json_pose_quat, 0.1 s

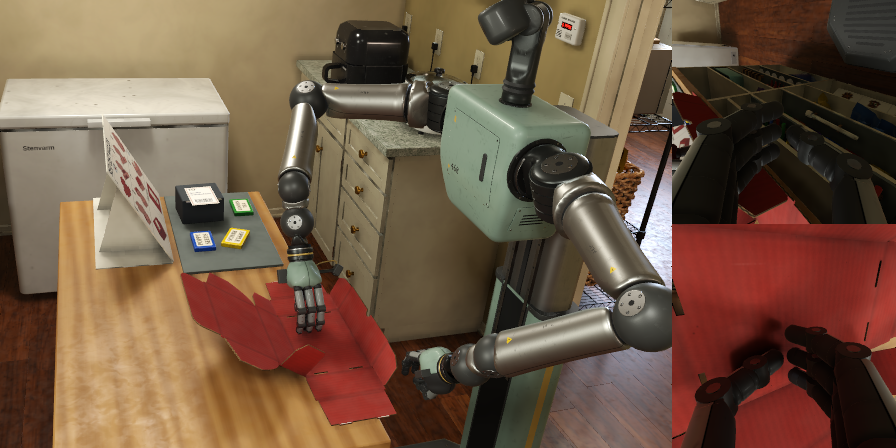R 454 -36 882, -2 48 -88, -4 88 48, 2, tips 0 -10 143, 23 10 147, 0 10 147, -23 10 146. L 270 172 872, 3 -74 -67, -2 67 -74, 4, tips 0 11 145, 23 -10 147, 0 -10 147, -23 -10 147. Base. Camera 893 1242 1821, -32 -84 -45, -95 31 9
{"right": {"position": [0.454, -0.036, 0.882], "rotation": [0.006, 0.022, -0.969, -0.248], "gripper": 0.002, "thumb": [0.000, -0.010, 0.143], "index": [0.023, 0.010, 0.147], "middle": [0.000, 0.010, 0.147], "ring": [-0.023, 0.010, 0.146]}, "left": {"position": [0.270, 0.172, 0.872], "rotation": [0.011, -0.016, 0.914, -0.405], "gripper": 0.004, "thumb": [0.000, 0.011, 0.145], "index": [0.023, -0.010, 0.147], "middle": [0.000, -0.010, 0.147], "ring": [-0.023, -0.010, 0.147]}, "base": [0.000, 0.000, 0.000]}

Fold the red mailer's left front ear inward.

{"right": {"position": [0.452, -0.039, 0.872], "rotation": [0.010, 0.019, -0.970, -0.243], "gripper": 0.027, "thumb": [0.000, -0.035, 0.150], "middle": [0.000, 0.011, 0.146]}, "left": {"position": [0.271, 0.170, 0.872], "ring": [-0.023, -0.009, 0.146]}}
